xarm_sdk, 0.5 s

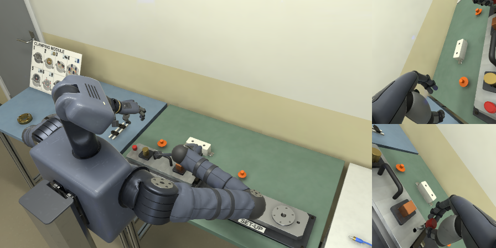R 462 -43 996, 16 -8 -98, 89 45 10, 15, tips 16 31 124, 24 61 125, 6 62 125, -10 42 56, -22 42 51. L 493 305 1054, 26 21 -94, -84 53 -11, 45, tips 15 -17 124, 24 -77 125, 6 -77 126, -9 -40 66, -21 -39 60. Camera -287 -642 2078, 58 47 -67, 59 -80 -6
right.set_servo_cartesian([462.3, -43.2, 995.9, 174.0, 8.3, 116.2])
right.set_gripper_position(135)
right.move_thumb(15.5, 31.4, 124.2)
right.move_index(24.3, 61.2, 125.4)
right.move_middle(6.0, 62.2, 124.9)
right.move_ring(-10.0, 42.1, 56.0)
right.move_little(-21.8, 41.5, 50.8)
left.set_servo_cartesian([492.8, 304.7, 1053.5, -173.1, 18.4, -120.4])
left.set_gripper_position(398)
left.move_thumb(15.1, -16.7, 124.4)
left.move_index(23.6, -76.7, 125.5)
left.move_middle(6.0, -76.8, 125.8)
left.move_ring(-9.5, -39.8, 65.8)
left.move_little(-20.9, -38.8, 59.8)

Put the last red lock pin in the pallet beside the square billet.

right.set_servo_cartesian([459.1, -43.5, 991.1, 174.1, 8.2, 115.8])
right.set_gripper_position(7)
right.move_thumb(17.4, 55.3, 115.0)
right.move_index(22.0, 49.3, 121.4)
right.move_middle(5.6, 49.9, 119.2)
right.move_ring(-10.5, 41.6, 56.6)
right.move_little(-21.2, 41.1, 51.1)
left.set_servo_cartesian([493.1, 305.1, 1053.3, -173.1, 18.4, -120.4])
left.set_gripper_position(401)
left.move_thumb(15.3, -16.5, 124.4)
left.move_index(23.7, -76.8, 125.4)
left.move_middle(5.9, -76.8, 125.8)
left.move_ring(-9.5, -40.2, 64.9)
left.move_little(-20.7, -38.7, 59.9)
